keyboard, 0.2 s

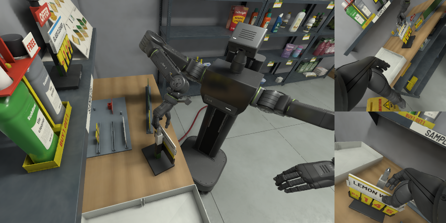R 19 553 465, 10 95 -28, -90 -4 -44, 22, tips 12 20 105, 20 55 106, 6 56 105, -8 34 50, -18 34 45. L 415 461 201, 0 100 -1, 100 0 -4, 81, tips 13 10 103, 18 -89 104, 3 -90 105, -11 -90 102, -24 -88 86. Base. Camera 1609, 5 70 72, 100 -7 0

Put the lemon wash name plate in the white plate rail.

R> d1 r4 x1 thumb 0 1 0 index -2 0 0 ring 0 -1 4 little 0 -1 4
